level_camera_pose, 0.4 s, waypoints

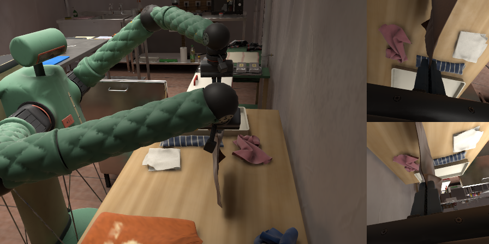R 79 411 749, 7 71 70, -100 0 9, 2. L 103 408 1016, 1 100 8, -100 1 9, 2. Base. Camera 746, -2 46 89, 100 4 0
R520603437507571570400500509002 L526602504501600508400501509002 B500500500

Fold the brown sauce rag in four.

R520603437507571570400500509000 L526602504501600508400501509004
